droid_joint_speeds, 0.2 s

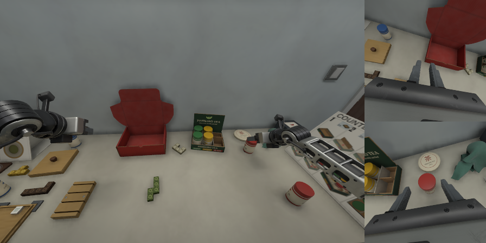R joints 16 58 -15 90 -132 49 17, 546 -461 928, 70 -6 -71, -8 -100 0, 78. L joints 60 68 -55 118 -129 71 49, 522 301 1075, 70 1 -71, 1 -100 0, 22. Torso joints 468. Base. Camera 127 -11 1359, 82 -11 -56, -13 -99 0

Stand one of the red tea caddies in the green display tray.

[0.12, -0.16, -0.11, -0.27, -0.03, -0.12, -0.15, 0.29, 0.00, 0.00, 0.00, 0.00, 0.00, 0.00, 0.00, 0.80, 0.000, 0.000, 0.000, 0.00]
